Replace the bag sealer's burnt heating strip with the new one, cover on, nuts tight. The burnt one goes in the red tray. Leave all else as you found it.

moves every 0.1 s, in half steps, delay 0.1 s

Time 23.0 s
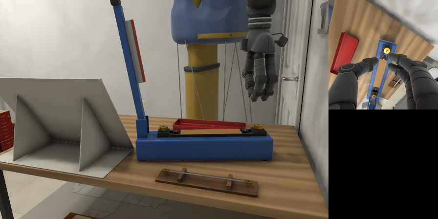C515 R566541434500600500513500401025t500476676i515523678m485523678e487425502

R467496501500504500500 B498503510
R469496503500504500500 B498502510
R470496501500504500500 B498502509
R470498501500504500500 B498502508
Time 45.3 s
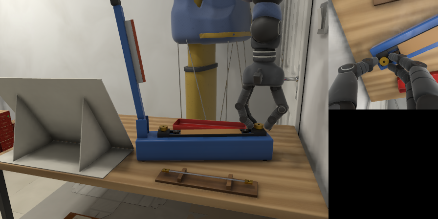C515 R569562431500600500422500562025t500476676i515523678m485523678e498429499

R497496503500594500500
R497496503500594500500
R497496503500596500500
R499496501499596501500
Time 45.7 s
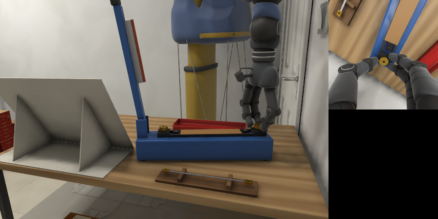C515 R569562431500600501482499598025t500476676i515523678m485523678e498429499

R497496503499596501500
R499496504500594500500
R497496506499594499500
R499496504500596500500
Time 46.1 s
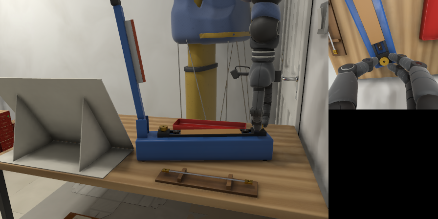C515 R569562431500600501552499585025t500476676i515523678m485523678e498429499

R499496504500596500500
R499496504500596500500
R497496506500596500500
R499496507500596500500
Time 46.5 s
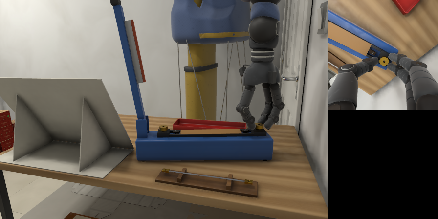C515 R568562431500600500596500529025t500476676i515523678m485523678e497428499

R500496506500594500500
R501496504500594500500
R501496504500596500500
R501496504500596500500
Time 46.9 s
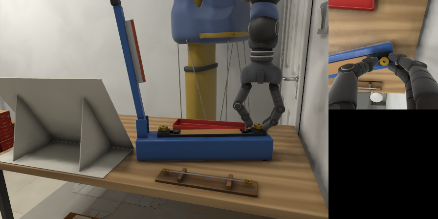C515 R568562431500600500591500459025t500476676i515523678m485523678e497428499

R501496504500594500500t500504500i500496500m500497500
R501498504500588500500t500505500i500495500m500496500
R501496504500578500500i500495500
R500496503500552500500t500501500i500495500m500496500
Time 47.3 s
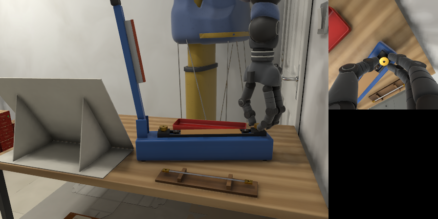C515 R569562432500600501543501410020t500478676i515521678m485521678e497428499

R500496503499526501500t500499500i500495500m500496500
R500496503497504500500i500499500m500496500
R499496504499486499500t500501500i500499500m500501500
R499496504500456500500t500506498i500496498m500498499
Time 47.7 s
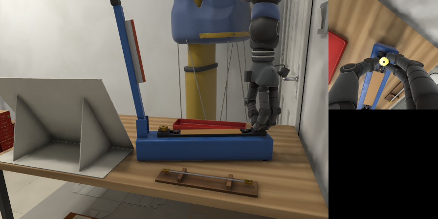C515 R569562432500600500519500402016t500478677i515517679m485518678e497428499

R499496504500428500500t500509497i500493497m500495498
R497496503500414500500t500510497i500491497m500493498
R499496501500408500500t500511496i500491497m500492497
R499496501500404500500t500511496i500490496m500492497
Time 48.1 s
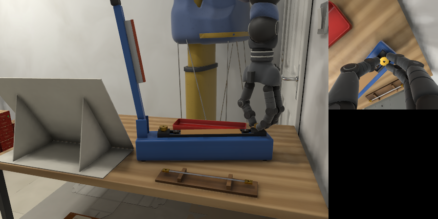C515 R569562432501600500555500416014t500480676i515517678m485517678e497428500

R499496501500404500500
R499496501500406500500t500512495i500489496m500492497
R499494501500404500500
R499494501500404500500
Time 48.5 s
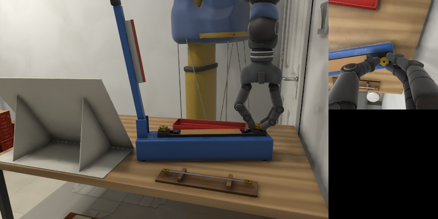C515 R568562431501600500598499482013t500481676i515516678m485516677e497428500

R501496501499404501500
R501494501499404501500
R501494501500406500500
R501496501500406500500
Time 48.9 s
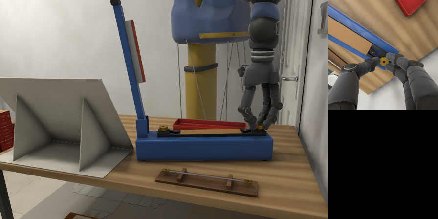C515 R568562431500600500586500552013t500481676i515516678m485516677e497428499

R501494501500404500500
R501494501500404500500
R501496504500404500500
R501494504499406499500
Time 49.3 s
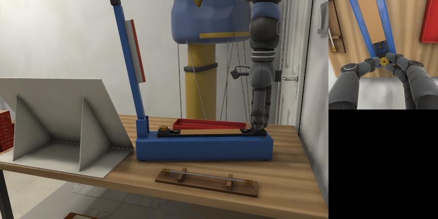C515 R569562430500600501530499595013t500481676i515516678m485516677e498429499

R501494504499406499500
R501494504500404500500
R501494504500404500500
R501494504500404500500
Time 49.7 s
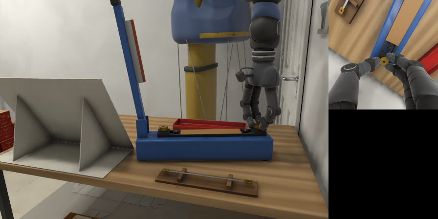C515 R569562431500600501460500592013t500481676i515516678m485516677e498429499

R501494504500406500500
R501494504499406499500
R500494506499406499500
R500494506500412500500
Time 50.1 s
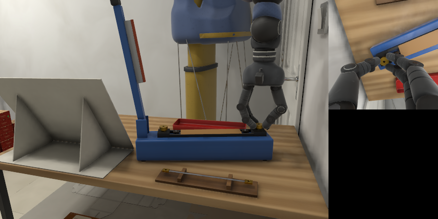C515 R569562431500600501409500542013t500481676i515516678m485516677e498429499

R500494506500422500500t500509497i500492497m500494498
R500494503500446500500t500503499i500497499m500498499
R500494503500472500500t500499500i500501500m500501500
Rt500498500i500502500m500502500
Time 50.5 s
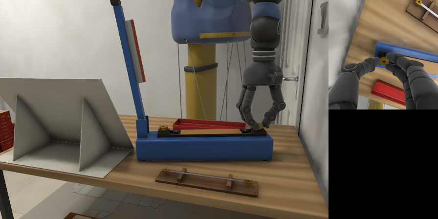C515 R569562431500600501401500487013t500481676i515517678m485516677e498429499

R500496503t500497500i500503500m500503500
Rt500497500i500503500m500504500
Ri500503500
hold
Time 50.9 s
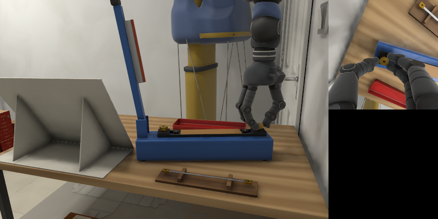C515 R570562431500600501401500483020t500477676i515520678m485520677e498429499

Ri500502500
Ri500502500m500501500
Rt500499500m500502500
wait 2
R500496503500538500500
R499496501500578500500
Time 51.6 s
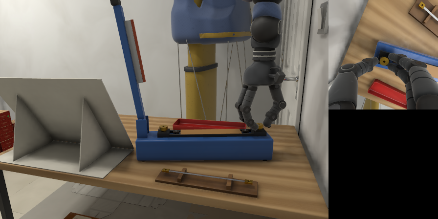C515 R570562431500600501401500484025t500475677i515523678m485523678e498429499

R499496501500594500500
R499496501499596501500
R499498501499596501500
R499498501500596500500
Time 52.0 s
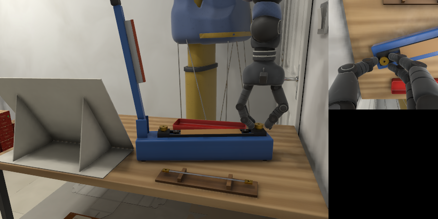C515 R569562431500600501412500547025t500475677i515523678m485523678e498429499

R499496501499596499500
R497494503499596499500
R497494503500594500500
R497496503500594500500
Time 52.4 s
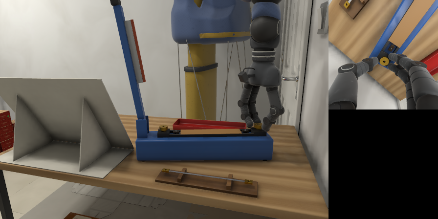C515 R569562431501600500465500594025t500475677i515523678m485523678e497429499

R497498503500596500500
R497496503500596500500
R499496504500596500500
R499496504500594500500
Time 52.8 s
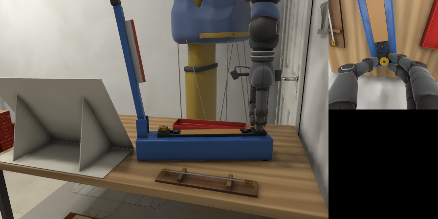C515 R569562430501600500536500593025t500475677i515523678m485523678e497428499

R499496504500594500500
R499496504500596500500
R497496506500596500500
R497496506500596500500
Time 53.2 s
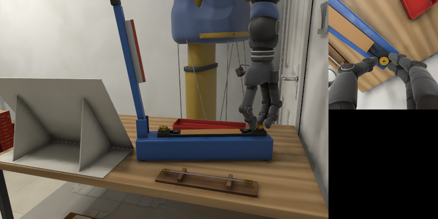C515 R568562431501600500589499546025t500475677i515523678m485523678e497428499

R500496506500596500500
R500496506500594500500
R500496506500594500500
R501496504500596500500
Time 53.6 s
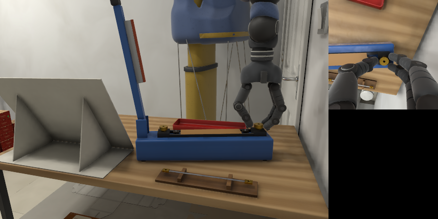C515 R568562431500600500597500476025t500475677i515523678m485523678e497428500

R501496504500596500500
R501498504500594500500t500504500i500495500m500497501
R501498504500588500500t500505500i500494500m500496501
R501496504500578500500t500505500m500496500
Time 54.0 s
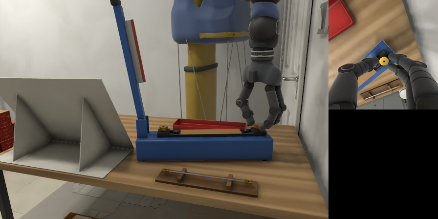C515 R569562432500600500557500418024t500476677i515523678m485523678e497428500

R500494503500552500500t500501500i500494500m500494500
R500496503499526499500t500499500i500499500m500494500
R500496503499504499500
R499496504500486500500t500506498i500496498m500498498
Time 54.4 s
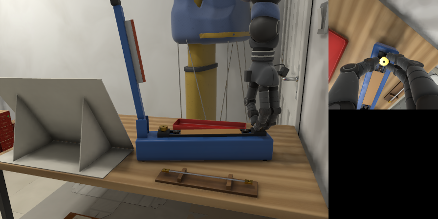C515 R569562432500600500519500402017t500478677i515517679m485518679e497428500

R499496504500456500500t500510497i500492497m500495497
R499496504500428500500t500507498i500494498m500497498
R497496503500412500500t500507498i500493498m500495498
R499496501500408500500t500508497i500492497m500493498
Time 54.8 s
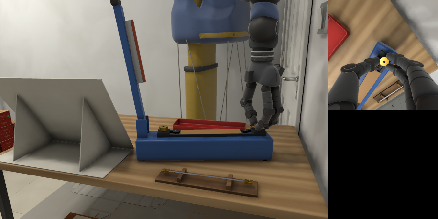C515 R569562432501600500548500412014t500480676i515517678m485517678e497428500

R499494501500406500500t500509496i500491496m500492497
R499494501500404500500t500511496i500490496
R499496501500404500500t500512495i500489496m500491496
R499494501500406500500m500491497
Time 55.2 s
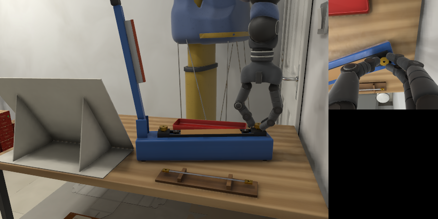C515 R568562431500600501594500465013t500481676i515517678m485517678e497428500

R499494501499406499500
R500494500499404499500m500492497
R501494501499404501500
R501494501499406501500
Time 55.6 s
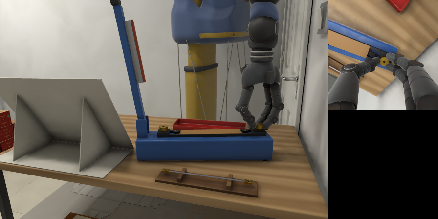C515 R568562431501600501594499535013t500481676i515517678m485517678e497428500

R501494501500406500500
R501494501500404500500
R501494501500404500500
R500494503500404500500
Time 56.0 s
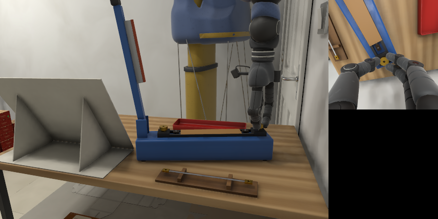C515 R569562431500600501547499588013t500481676i515516678m485516678e498429499

R501494504499404499500
R501494504499406499500
R501494504500406500500
R501494504500404500500
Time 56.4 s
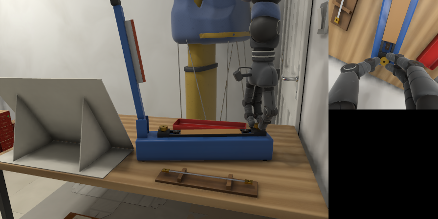C515 R569562431501600500477500597013t500481676i515516678m485516678e497429499

R501494504500404500500
R501494504500406500500
R501494504499406499500
R500494506499406499500
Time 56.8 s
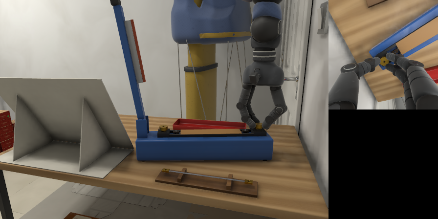C515 R569562431500600501418500558013t500481676i515516678m485516678e498430499

R500494506500412500500
R499494504500422500500t500509497i500492497m500494498
R499494504500448500500t500503499i500497499m500498499
R500494503500472500500t500499500i500501500m500501500
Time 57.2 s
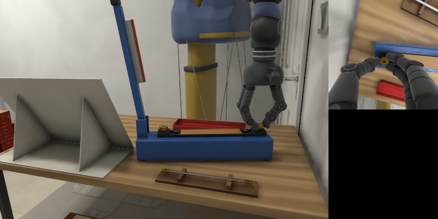C515 R570562431500600501400500496013t500481676i515516678m485516678e498429499

Rt500498500i500502500m500502500
Rt500497500i500503500m500503500
Rt500497500i500503500m500504500
Ri500503500
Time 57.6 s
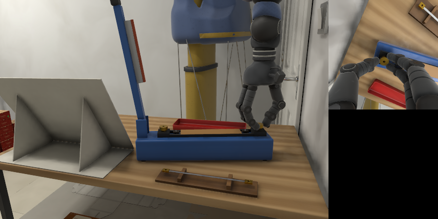C515 R570562431500600501401500483018t500478676i515519678m485519678e498429499

Rt500499500
Ri500503500
Ri500502500m500501500
Rt500499500m500501500
R499496504
Rm500501500
R500496503500506500500
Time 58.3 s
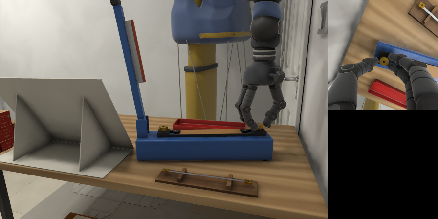C515 R570562431500600501401500483025t500476676i515523678m485523678e498429499

R500498503500538500500
R500498503500574500500
R499496501499592501500
R499496501499596501500
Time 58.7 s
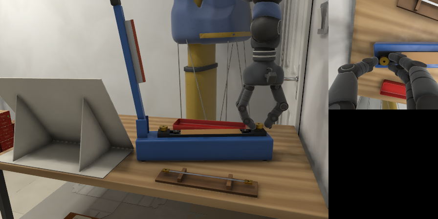C515 R570562431500600501402500521025t500475676i515523678m485523678e498429499

R499496501499594499500
R499496501499594499500
R499494501500594500500
R499496501500594500500
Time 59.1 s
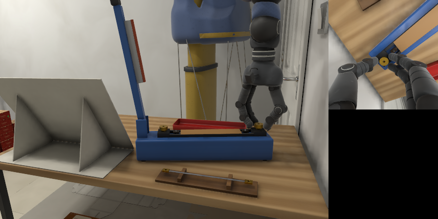C515 R569562431501600500440500580025t500475676i515523678m485523678e497429499

R497496503500596500500
R497496503500596500500
R497496503500594500500
R497496503500594500500
